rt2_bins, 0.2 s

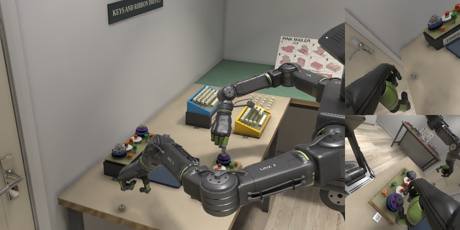R 437 -164 912, 0 -1 -100, -18 98 -1, 19, tips 16 23 107, 17 71 108, 6 44 70, -10 40 61, -22 40 55. L 619 251 920, -1 -1 -100, -99 -12 1, 21, tips 16 -21 106, 17 -72 108, 6 -43 74, -10 -40 66, -21 -39 59. Base. Camera 66 1184 1687, 37 -83 -41, -91 -41 0

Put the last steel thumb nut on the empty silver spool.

0 128 114 138 130 128 101 205 128 128 128 128 128 128 128 128 129 128 128 129 128 128 130 152 126 103 128 128 134 198 128 128 128 128 128 128 128 128 128 128 128 128 128 128 128 128 128 128
